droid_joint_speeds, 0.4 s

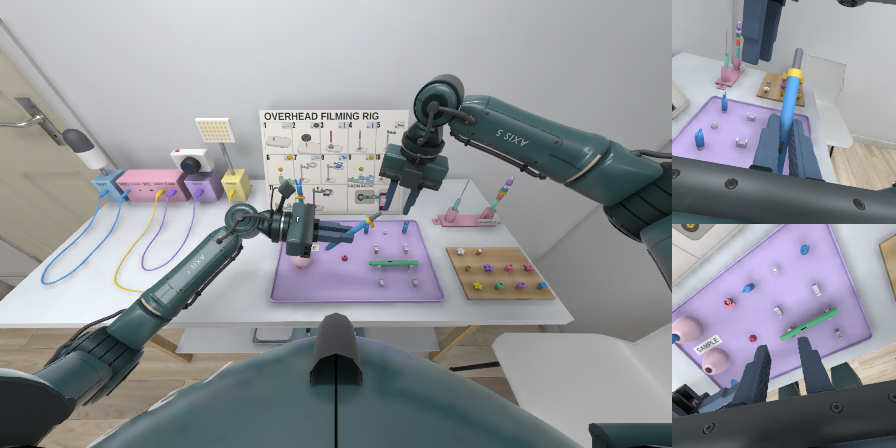R joints 84 36 -75 97 -90 97 78, 475 -132 174, 0 10 -99, -31 -95 -10, 30. L joints 28 28 -37 104 -78 56 -59, 425 -24 138, 1 -98 -19, -100 -1 0, 11. Torso joints 363. Base. Head 0 46. Camera 110 0 492, 70 0 -72, 0 -100 0

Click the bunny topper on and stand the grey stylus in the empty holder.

[-0.08, -0.01, -0.11, -0.31, -0.15, -0.09, -2.20, 0.73, 0.00, 0.00, 0.00, 0.00, 0.00, 0.00, 0.00, 0.95, 0.000, 0.000, 0.000, 0.000, 0.00, 0.00]
